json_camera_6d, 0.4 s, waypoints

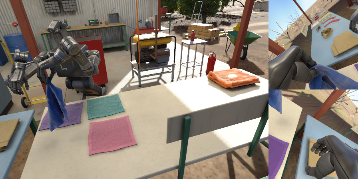R -724 8 1065, 6 89 45, -1 45 -89, 44, tips 15 17 124, 21 76 125, 4 76 125, -13 77 122, -27 79 109. L -451 -46 833, -20 91 36, 88 1 47, 1, tips 14 -35 125, 21 -50 125, 4 -52 126, -13 -47 122, -28 -49 109. Base. Camera 1516, -6 -87 -48
{"right": {"position": [-0.724, 0.008, 1.065], "rotation": [0.998, -0.051, -0.041, -0.013, 0.453, -0.891], "gripper": 0.044, "thumb": [0.015, 0.017, 0.124], "index": [0.021, 0.076, 0.125], "middle": [0.004, 0.076, 0.125], "ring": [-0.013, 0.077, 0.122], "little": [-0.027, 0.079, 0.109]}, "left": {"position": [-0.451, -0.046, 0.833], "rotation": [-0.421, -0.416, 0.806, 0.884, 0.009, 0.467], "gripper": 0.001, "thumb": [0.014, -0.035, 0.125], "index": [0.021, -0.050, 0.125], "middle": [0.004, -0.052, 0.126], "ring": [-0.013, -0.047, 0.122], "little": [-0.028, -0.049, 0.109]}, "base": [0.000, 0.000, 0.000]}

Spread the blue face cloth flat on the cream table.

{"right": {"position": [-0.724, 0.008, 1.064], "rotation": [0.998, -0.051, -0.041, -0.013, 0.452, -0.892], "gripper": 0.044, "thumb": [0.014, 0.017, 0.124], "index": [0.021, 0.076, 0.125], "middle": [0.004, 0.077, 0.125], "ring": [-0.013, 0.077, 0.121], "little": [-0.027, 0.079, 0.109]}, "left": {"position": [-0.451, -0.061, 0.825], "rotation": [-0.442, -0.412, 0.797, 0.871, 0.018, 0.492], "gripper": 0.000, "thumb": [0.021, -0.081, 0.098], "index": [0.018, -0.024, 0.112], "middle": [0.005, -0.037, 0.118], "ring": [-0.013, -0.048, 0.122], "little": [-0.028, -0.048, 0.109]}, "base": [0.000, 0.000, 0.000]}
